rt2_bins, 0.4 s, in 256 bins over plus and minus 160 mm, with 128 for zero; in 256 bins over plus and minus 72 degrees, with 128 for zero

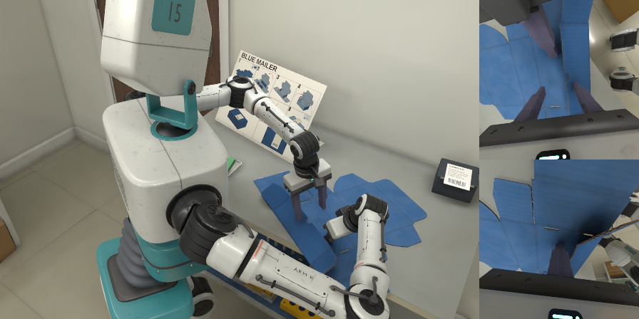R 464 -110 19, 1 47 -88, -100 0 -1, 0. L 455 -16 52, 19 -1 -98, -98 0 -19, 72. Base. Camera -132 -753 951, 34 72 -61, 91 -42 1

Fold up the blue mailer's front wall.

0 128 128 128 128 128 128 255 109 129 136 128 131 127 179 128 128 128
